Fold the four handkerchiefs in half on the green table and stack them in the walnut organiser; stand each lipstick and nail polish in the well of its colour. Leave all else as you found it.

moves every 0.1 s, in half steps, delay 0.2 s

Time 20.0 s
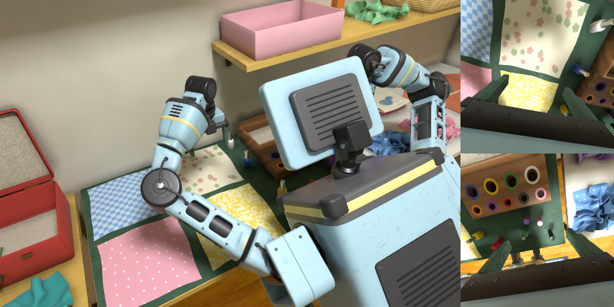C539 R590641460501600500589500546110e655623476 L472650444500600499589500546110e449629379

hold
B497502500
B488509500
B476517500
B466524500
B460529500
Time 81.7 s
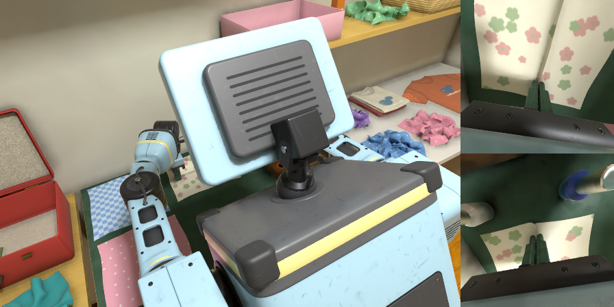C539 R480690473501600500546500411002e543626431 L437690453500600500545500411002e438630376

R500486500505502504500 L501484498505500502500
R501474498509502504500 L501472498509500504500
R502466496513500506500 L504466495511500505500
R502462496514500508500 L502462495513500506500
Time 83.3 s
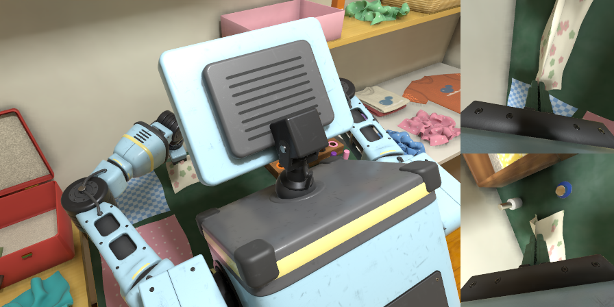C539 R482664469480590538541543419002e569604439 L440664448481590538541543420002e413617359

R507500485506500505500 L507500485509500504500
R507512484505500502500 L509512484505500502500
R509520480505500502500e511496501 L511522481503500503500
R512526479504500502500 L510526478503500503500e493506492
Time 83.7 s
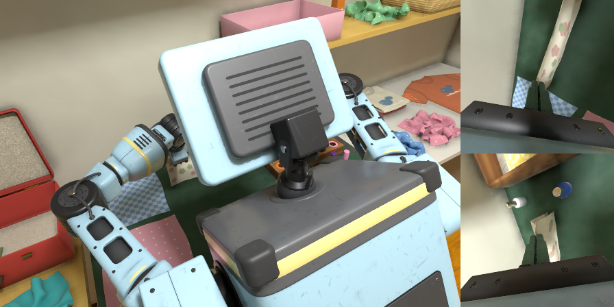C539 R483662466477587544539550423002e572603439 L441661446478586545540550423002e411616356

R513526477504500502500 L513526477e492502490
R513524475 L513522475502500501500e492504490
R512522473 L514524474502500501500
R513524471 L513524471
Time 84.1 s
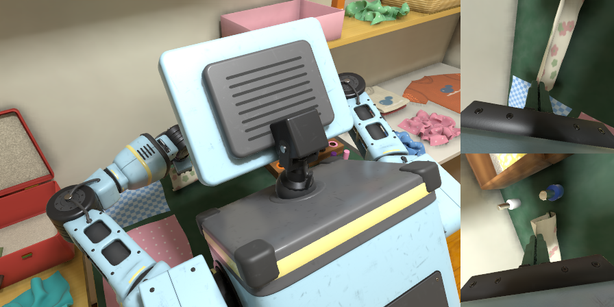C539 R486667461475585547538553425002e574603439 L444667441476585547539553424002e409618354

R515524472502500501500 L515524472502500501500
R515526472 L514524474
R515526472 L514526474
R514528474 L514528474
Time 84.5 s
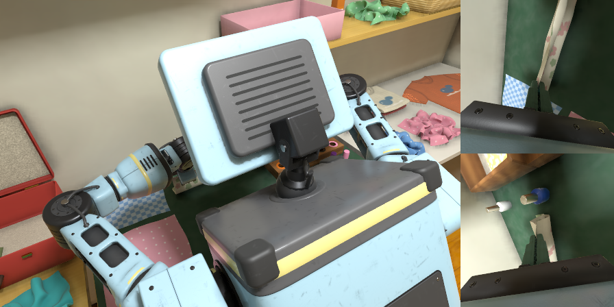C539 R489672455475584548538554425002e576605440 L447672434476584548538554425002e407621352

R512528475 L514528474
R512528475 L513528475
R512528475 L511528476
R512528479 L511528476498500499500
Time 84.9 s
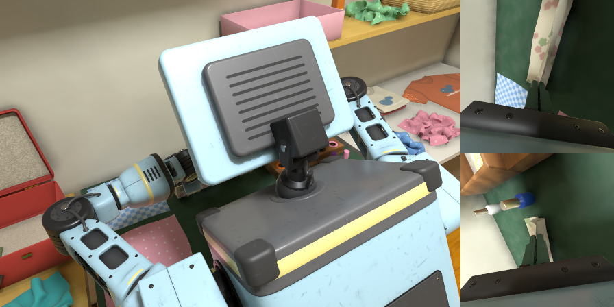C539 R492678449475584548538554425002e576608441 L450678429476584548538554425002e406624351

R511526481498500499500 L509524480
R509522484 L509522484498500499500
R506516487498500499500 L508518488
R503512493 L505512494
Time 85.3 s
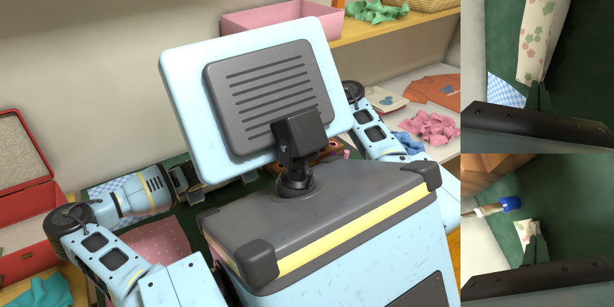C539 R494684444475585547538553425002e576611441 L452683424476585548539553425002e406627350

R502508495 L502506496
hold
hold
hold
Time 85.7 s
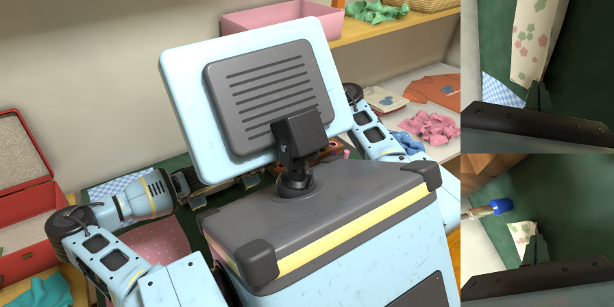C539 R495686443475585547538553424002e576612441 L453686423476585547539553424002e406628350

R498492504 L499494502
R497482507502500501500 L498484505502500501500e501486503
R492468514506500501500e497476497 L492468512505498502500e499478502
R490454517510502502500e498468495 L491454516507498503500e498476499
R488440521511502505500e503466493 L489442519510500507500e502472501
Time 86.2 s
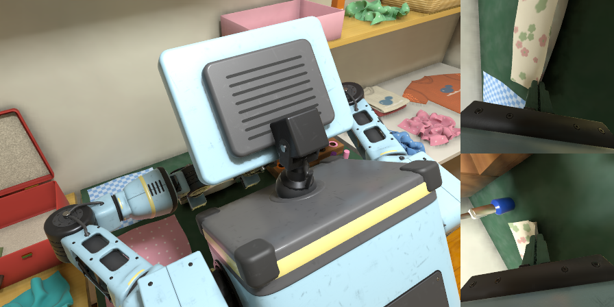C539 R494684444475584547538554425002e576609441 L452683423476584548538554425002e406626350

R487430523513500506500 L490434522512500508500e500468500
R489428524516500507500 L490430522514500508500
R488426521518500508500 L488426521516500509500
R489426519518500508500 L489424519518500508500
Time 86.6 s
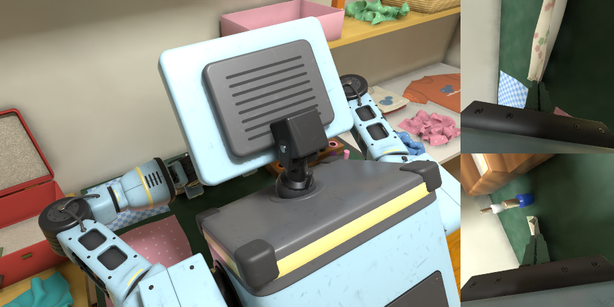C539 R492670449473579555536561430002e577602439 L450670428472579554536561430002e406619350

R492424518517500510500 L490424517520500509500
R494424513517500510500e509466489 L492426512519500511500e501466494
R496426509518500508500e508460486 L496424509519500511500
R497432507518500508500 L497430507516500507500
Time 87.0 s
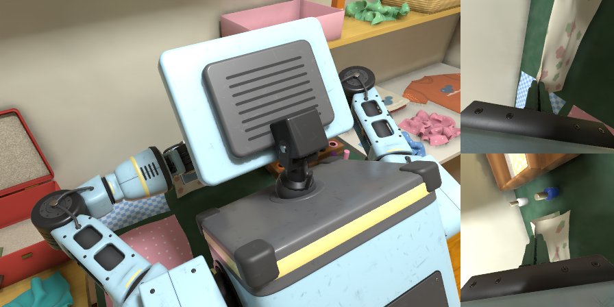C539 R490654453467569565531572438002e580595438 L448654432467569564532572438002e406613349

R498442505515500507500 L498442505513500506500
R498458504511500505500 L498460504511500505500
R499474502 L499474502507500503500
R498488499 L500488500
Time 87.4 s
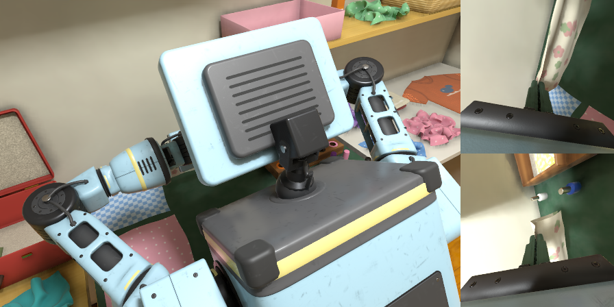C539 R489640454464559572527581447002e581590435 L447640433463560571527580447002e406608347

R498496499502500501500
hold
hold
hold
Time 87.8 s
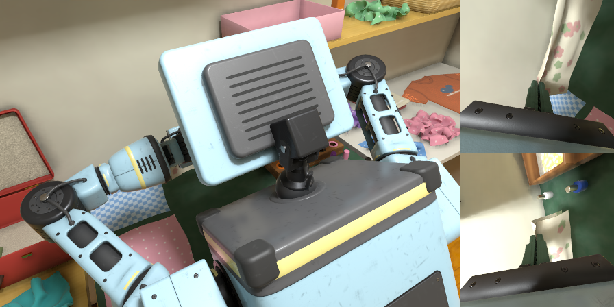C539 R489638454463557573526582449002e581589435 L447638433463558573527582449002e406608347

hold
B500499500
B500496500
B500492500
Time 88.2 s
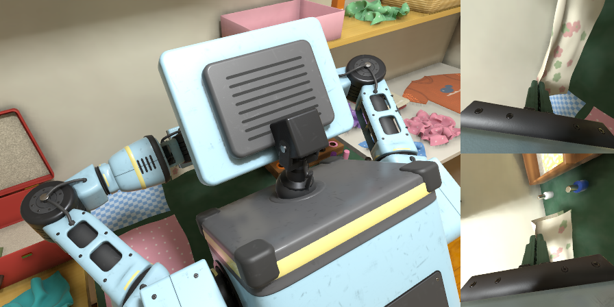C539 R489638454463557573526582449002e581589435 L447638433463558573527582449002e406608347

B500488500
R504500502499500502500 B500485500
B500482500
B500479500
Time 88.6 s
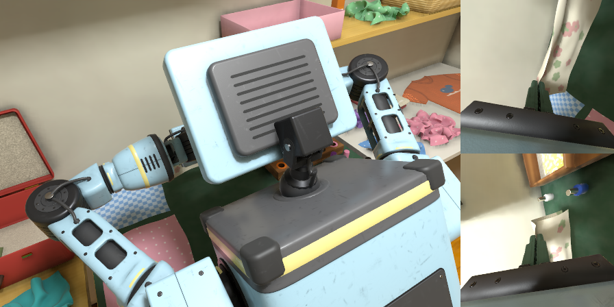C539 R492638456463557573526582449002e585590437 L451638435463558573527581449002e410608350

B500476500
B500473501
B500471501
B500469500
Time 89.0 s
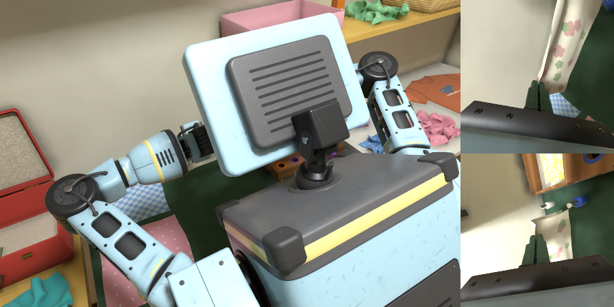C539 R501638460463557573526582449002e595590442 L459638439463558573527581449002e419608354

B500467500
B500464500
B500463500
B500462500
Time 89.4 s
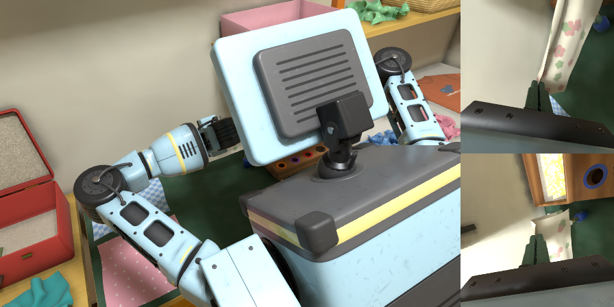C539 R513638467463557573526582449002e607590449 L471638446463558573527581449002e432608361

B500461501
B500461501
B500461500
B500461500
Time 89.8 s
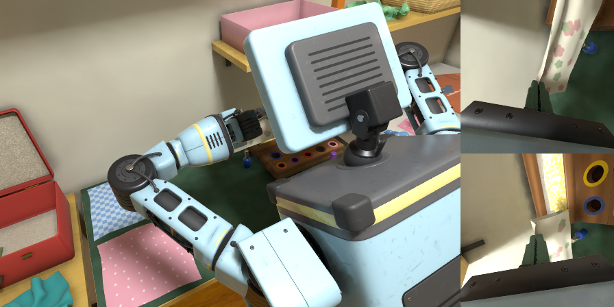C539 R527638474463557573526582449002e622590457 L486638453463558572527582449002e447608368

B500462500
B500463500
B500464500
B500465501
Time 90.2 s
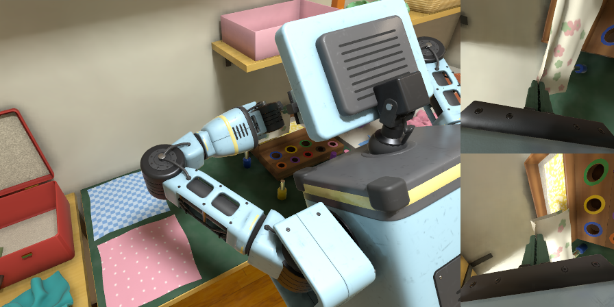C539 R542638482463557573526582449002e637590464 L501638461463558572527582449002e461608376

B500466501
B500469500
B500471500
B500474500
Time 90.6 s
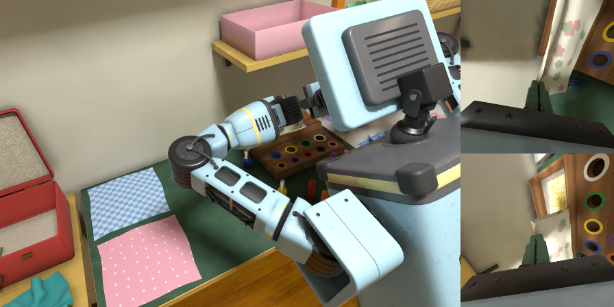C539 R555638489463557573526582449002e649590471 L514638468463558572527582449002e474608382

B500477500
B500480500
B500482501
B500485500
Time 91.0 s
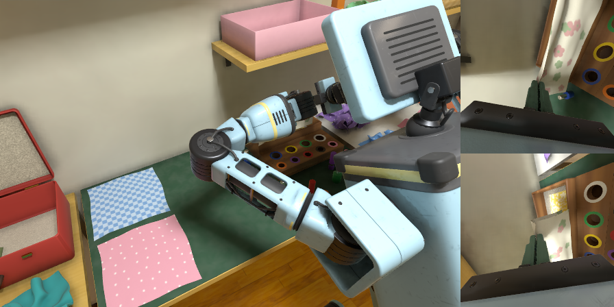C539 R564638494463557573526582449002e657590475 L523638473463558572527582449002e481608386

B500489500
B500493500
hold
hold
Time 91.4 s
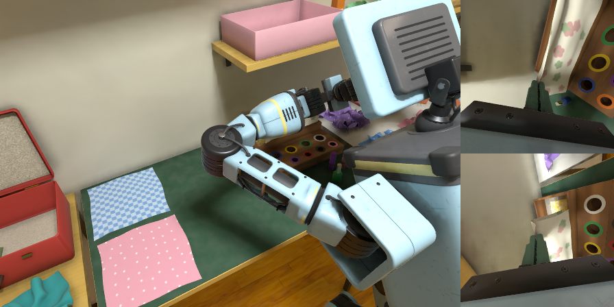C539 R570638497462557573526582449002e663590478 L529638476462558572527581449002e488608389

hold
R498500505 L498500505
R495500511 L495500511
R490500522 L490500522
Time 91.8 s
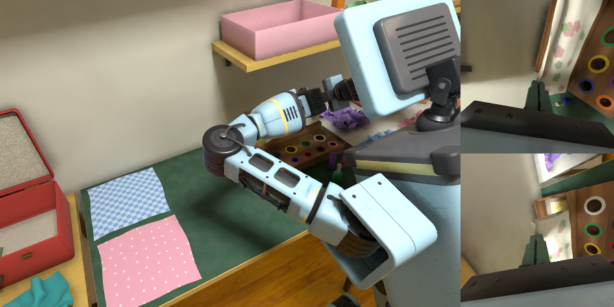C539 R570638497463557573526582449002e663590478 L529638476463558572527582449002e488608389

R486500531 L486500531
R481502542 L481500542
R477502551 L478500549502502501500
R476500553 L474500552
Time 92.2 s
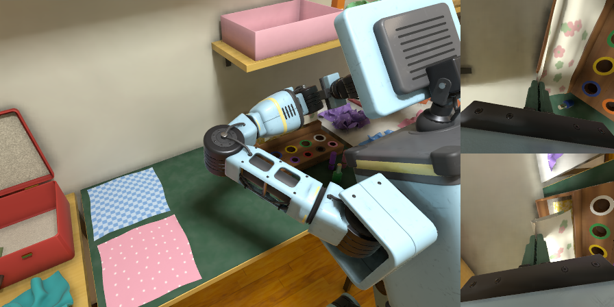C539 R568638502463557573526582449002e662592479 L526638481463558572527581449002e489609391

R474500552e482506501 L474500552
R474504552 L474504552
R474508552 L474508552e514500517
R474516552 L475516550e512504517
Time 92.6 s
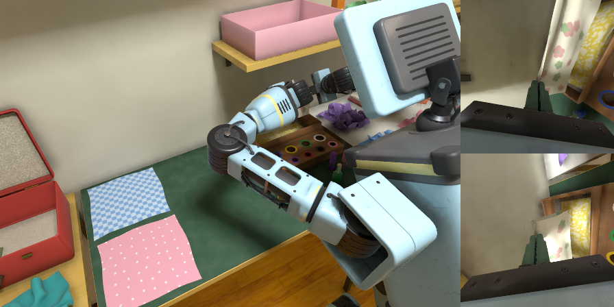C539 R562638514463557573526582449002e658594480 L521638493463558573526582449002e491610395

R473522549 L476520548
R476528544 L475528546
R479532541 L476532542
R480534539498500499500 L480536539498500499500
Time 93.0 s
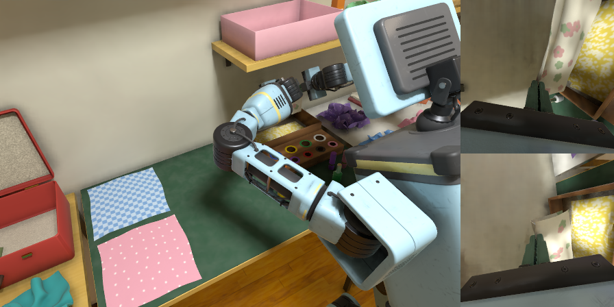C539 R557642525463558573526582449002e652599480 L515642503463558573526582449002e494613399

R481538537493500497500 L483538536495500498500
R485540528489500495500 L487538529491500496500
R491538520489500495500 L489538519487500494500
R498536505487500494500 L497536507486500492500
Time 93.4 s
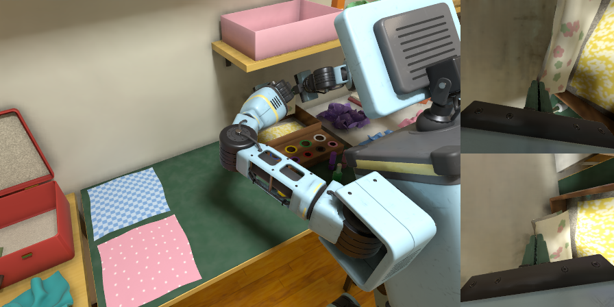C539 R553649532464560571527580447002e648603481 L512649511463559572527580447002e497616403

R502534496484500493500 L502534496484500491500
R504528491484500491500 L507530490484500493500
R506524487486500492500 L507524485485500493500
R511520481487500494500 L508518482487500494500
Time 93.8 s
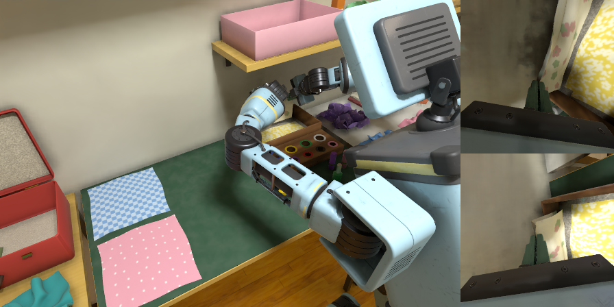C539 R552658534467570564532572438002e644608481 L511658513467570564532572438002e500619406

R513516475487500494500 L511516476487500494500
R514514474487500494500 L514514474488500492500e492494490
R513514471489500495500e506492501 L515514472490500493500
R516518470490500493500 L513516471489500495500
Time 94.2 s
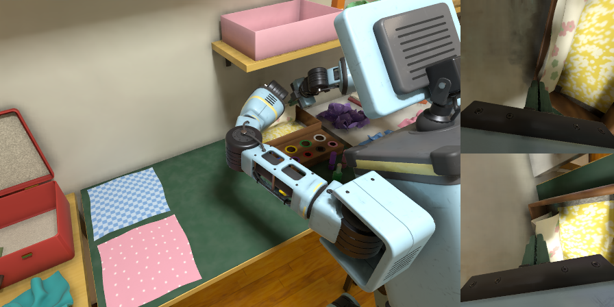C539 R554662530471577557535564432002e645608481 L513662508471577557535564431002e500619405

R515518472488500492500 L516520470487500494500
R515522472485500493500 L515524472485500493500
R515524472485500493500 L515526472485500493500
R514526474485500493500 L512526473486500492500
